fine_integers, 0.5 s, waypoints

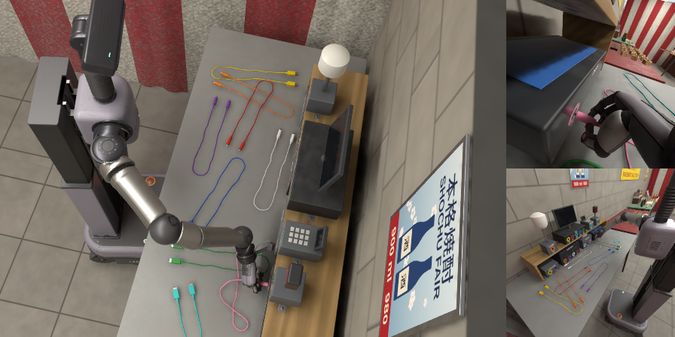R 543 -462 33, 53 -13 -84, -29 -96 -3, 0, tips 10 30 89, 15 48 92, 5 38 53, -8 36 47. Base. Camera 385 -857 1816, 7 42 -91, 100 0 7
54349,-46241,3252,29254,-4463,8739,0,1050,3047,8880,1527,4836,9171,529,3754,5279,-846,3599,4710,0,0,0

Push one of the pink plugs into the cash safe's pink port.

55196,-46203,3386,29309,-4311,8837,0,1849,5444,7126,2152,2175,6940,529,3758,5274,-844,3603,4706,-45,16,-1
